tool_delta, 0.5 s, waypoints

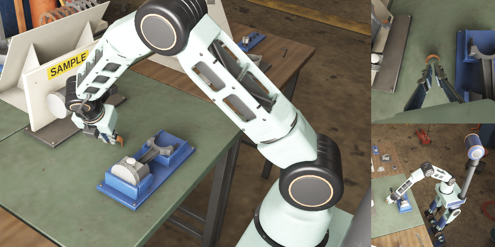R -156 731 904, 13 84 52, 97 -1 -22, 10. Base. Camera 788, 5 59 81, 100 -9 0

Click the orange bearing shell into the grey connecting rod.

R505500533499500501501
